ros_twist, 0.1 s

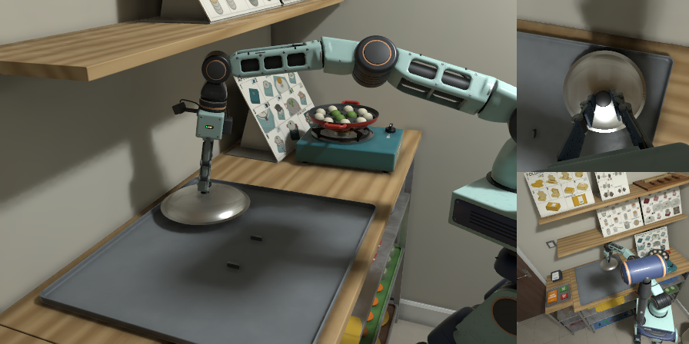R 554 516 96, 10 13 -99, 82 -58 0, 34. Base. Camera -445 1084 595, 74 -55 -39, -60 -80 -2

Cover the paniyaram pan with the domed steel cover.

twist: {linear: {x: -0.084, y: -0.086, z: -0.008}, angular: {x: 0.04, y: 0.02, z: -0.13}}
gripper: {position: 0.022}
cmd_vel: {linear: {x: 0.000, y: 0.000}, angular: {z: 0.00}}
